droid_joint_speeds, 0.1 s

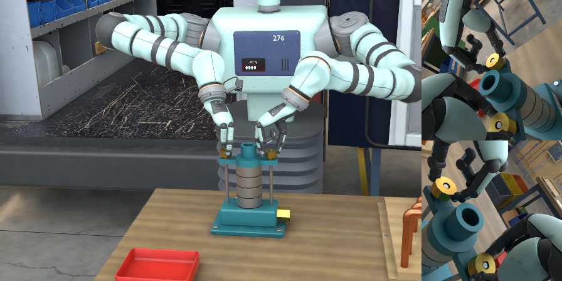R joints 96 52 -89 109 79 -64 84, 504 -54 191, 0 0 -100, 91 41 0, 11, tips 13 23 104, 13 56 105, 5 37 53. L joints 66 43 -48 96 103 -81 16, 505 51 192, 0 0 -100, -40 92 0, 11, tips 15 -23 104, 12 -56 105, 6 -37 53. Torso joints 302. Base. Camera 1831 192 673, -93 -19 -32, -19 98 -4

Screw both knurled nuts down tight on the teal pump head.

[0.17, -0.22, -0.13, -0.02, 0.11, -0.65, 1.23, 1.00, 0.000, 0.000, 0.000, 0.000, 0.000, 0.000, 0.000, 0.000, 0.000, 0.08, -0.16, 0.06, -0.43, 0.69, -0.34, -1.04, 1.00, 0.000, 0.000, 0.000, 0.000, 0.000, 0.000, 0.000, 0.000, 0.000, 0.000, 0.000, 0.000, 0.00]
